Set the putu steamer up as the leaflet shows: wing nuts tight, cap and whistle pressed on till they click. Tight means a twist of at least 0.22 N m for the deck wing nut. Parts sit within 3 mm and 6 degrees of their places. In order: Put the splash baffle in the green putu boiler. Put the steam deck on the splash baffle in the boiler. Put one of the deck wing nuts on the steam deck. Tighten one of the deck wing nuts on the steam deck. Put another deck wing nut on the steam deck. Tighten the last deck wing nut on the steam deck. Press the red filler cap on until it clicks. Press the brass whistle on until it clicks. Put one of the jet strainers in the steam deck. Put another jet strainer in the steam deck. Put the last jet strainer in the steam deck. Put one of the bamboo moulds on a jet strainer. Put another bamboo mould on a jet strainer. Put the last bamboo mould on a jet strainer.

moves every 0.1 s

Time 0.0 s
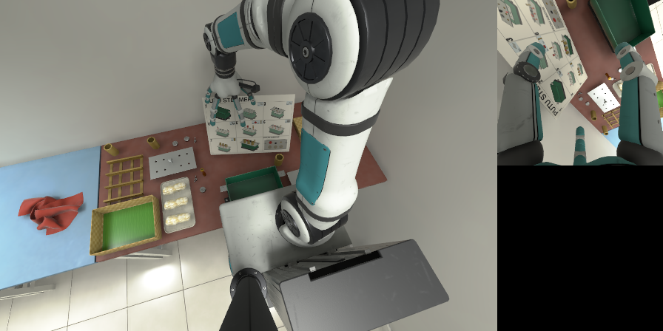C564 R482639377500600500404500473158t500410647i585472647m553573647r447573647l415472647e524527299

R502499499
R504503498500501500500t500504500i496501500m498497500r502497500l504501500
R507509498500503500500t500507500i493502500m496494500r504494500l507502500
R512518497500506500500t500510500i491503500m494492500r506492500l509503500
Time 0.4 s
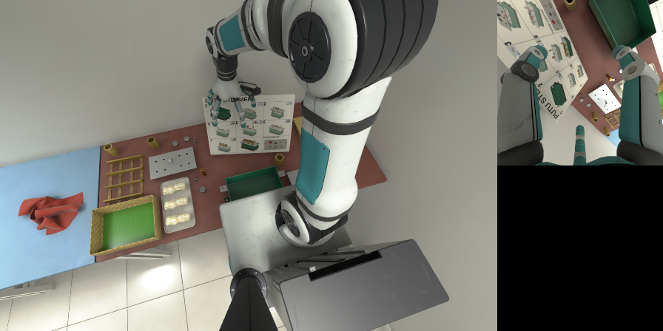C564 R483642377500600500403500476152t500416647i580474647m550568647r450568647l420474647e524527299

R516526495500509500500t500510500i491503500m494492500r506492500l509503500
R521535493500513500500t500509500i490503500m494492500r506492500l510503500
R525541493501518500500t500506500i490504500m494491500r506491500l510504500
R527545493501521501500t500505500i490504500m494491500r506491500l510504500
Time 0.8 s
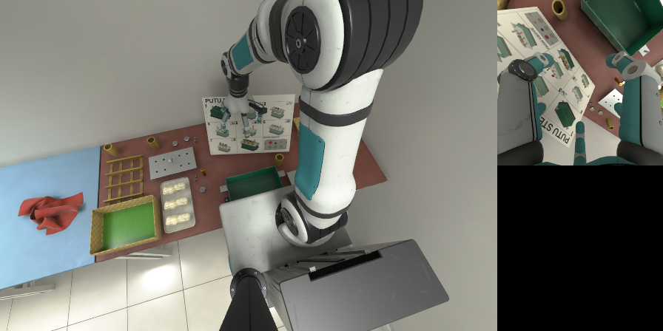C564 R492659374500600500400500498128t500427647i568478647m542558647r458558647l432478647e524529303

R528546493500523501500t500505500i490503500m494491500r506491500l510503500
R528546492500523500500t500506500i490503500m493491500r507491500l510503500
R527546492500523499500t500507500i489503500m493491500r507491500l511503500
R527545492501523500500t500508500i489503500m493491500r507491500l511503500
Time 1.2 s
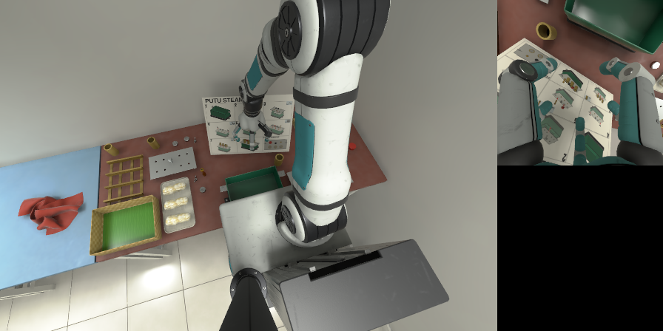C564 R503679371500600499405500533105t500434647i556482647m534547647r466547647l444482647e523533314

R526543493501521500500t500509500i489504500m493491500r507491500l511504500
R524539493500518500500t500509500i489504500m493491500r507491500l511504500
R520534494500514500500t500509500i489504500m493491500r507491500l511504500
R517528494501511500500t500509500i489504500m493490500r507490500l511504500
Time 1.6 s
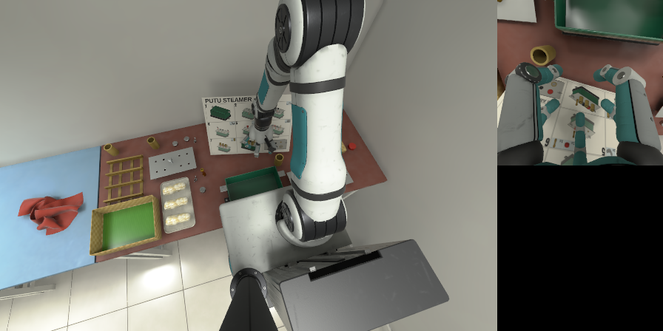C564 R513696369500600499417500555080t500445647i543486647m526536647r474536647l457486647e524540326

R514522495501508500500t500509500i489504500m493490500r507490500l511504500
R510516497500505500500t500510500i489504500m493490500r507490500l511504500
R507510498500503500500t500511499i489503499m494491499r507491499l511503499
R504504499t500511499i494502499m496495499r504495499l506502499
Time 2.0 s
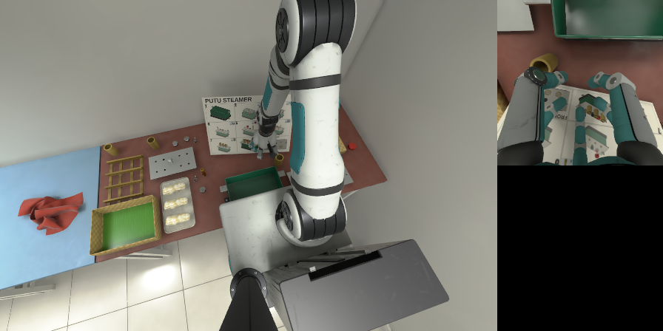C564 R516702368499600500421500561053t500458647i530490647m518525647r482525647l470490647e524545332

R502501499t500511500i495501500m497496500r502496500l505501500
Rt500511500r501498500
Rt500502499i495501498m497496498r503496498l505501498
Rt500509496i484505493m491487493r510487493l516505493
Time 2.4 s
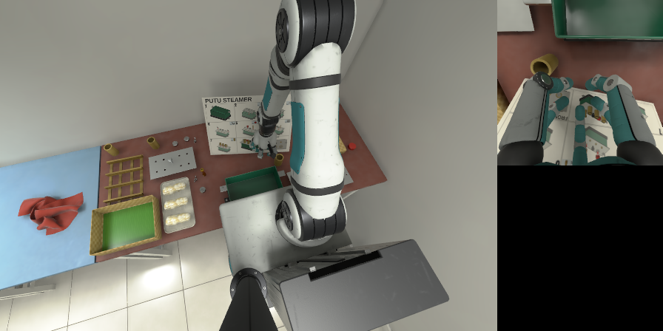C564 R516703368500600500421500561040t500468646i525492646m515521646r485521646l475492646e525545332

Rt500502500i501500500m501500500r500501500l500501500
R501499499i504499502r497504502l496499502
R501498499i507498503m504506503r496506503l493498503
Rt500504498i493502497m496495497r504494497l507502497
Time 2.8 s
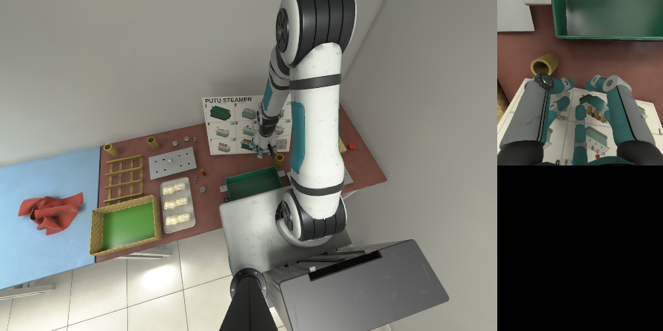C564 R516702368500600500421500561039t500471646i525492646m516521646r485522646l475492646e525545332

Rt500501501i502500501m501502501r499501501l498499501
Rt500502499i498501499m498498499r501498499l502501499
R501499499t500499501i505498502m503504502r497504502l495498502
hold
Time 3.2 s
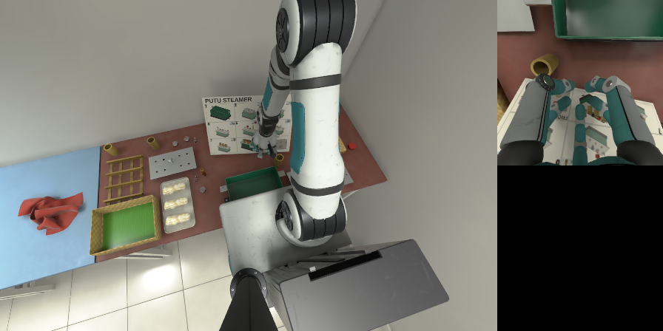C564 R516702368500600500421500561036t500473646i524492646m515520646r485520646l476492646e525545332

Rt500499501 B500505500
B500512500
Rl499500500 B499520500
B499527501
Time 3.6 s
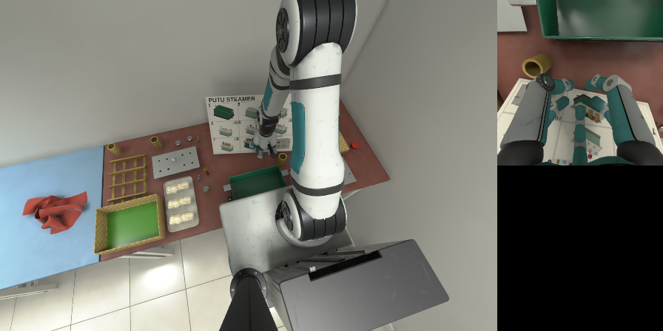C564 R516702367499600500421500561039t500472647i526491646m516522646r484522646l474491646e525545332

B499535501
B499542501
B498547501
B498552501
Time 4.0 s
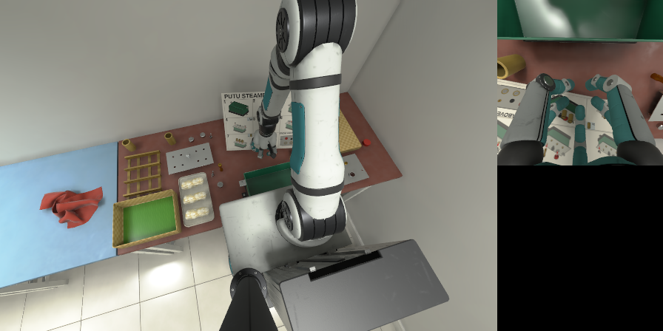C564 R516702368499600500421500561039t500472647i526491646m516522646r484522646l474492646e527545333

B498557501
B498561501
B498564502
B498565502
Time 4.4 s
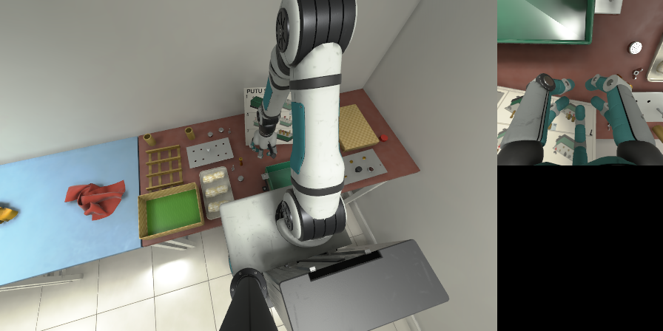C564 R516702368500600500421500561039t500472647i526491646m516522646r484522646l474492646e528545333

B498566501
B498566501
B498565501
B498562502
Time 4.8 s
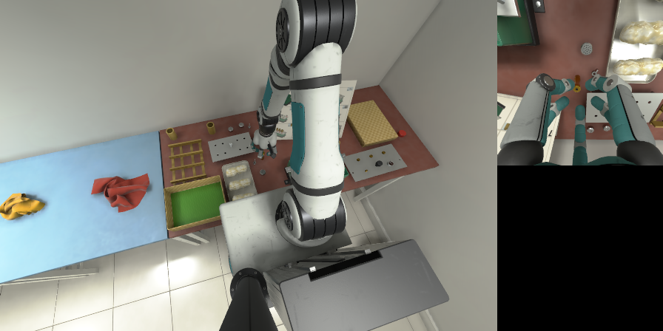C564 R517702368500600500421500561039t500472647i526491646m516522646r484522646l474492646e528545333

B498559502
B498555501
B498551501
B498545501
